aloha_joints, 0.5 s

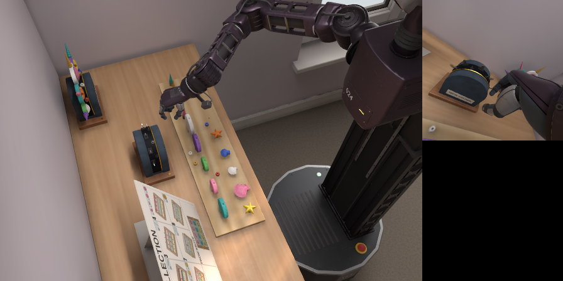R joints 59 56 -70 103 32 -65 68, 568 -250 170, 13 0 -99, 96 -23 13, 11, tips 13 23 105, 13 56 105, 6 36 62, -8 34 56, -18 33 50. Torso joints 696. Base. Camera 714 504 1215, -19 -51 -84, -94 35 0
[1.028, 0.973, -1.222, 1.798, 0.564, -1.137, 1.195, 0.14, 0.013, 0.023, 0.105, 0.013, 0.056, 0.105, 0.006, 0.036, 0.062, -0.008, 0.034, 0.056, -0.018, 0.033, 0.050, 0.696, 0.000, 0.000, 0.000]

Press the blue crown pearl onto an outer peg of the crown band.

[0.809, 1.204, -1.263, 2.053, 0.431, -1.073, 1.390, 0.14, 0.013, 0.023, 0.105, 0.012, 0.057, 0.105, 0.006, 0.036, 0.062, -0.009, 0.034, 0.056, -0.018, 0.033, 0.050, 0.697, 0.000, 0.000, 0.000]
